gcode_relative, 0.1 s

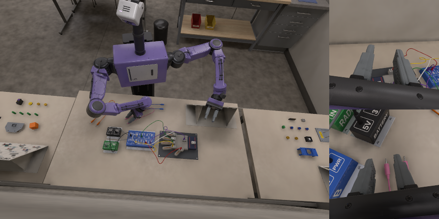R 316 -149 867, 21 -69 -69, -95 -31 2, 35. L 514 352 1118, 81 -54 -24, -55 -83 0, 36. Base. Camera 837 -43 1960, -45 14 -88, 20 98 6

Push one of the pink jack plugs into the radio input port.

G4 P0
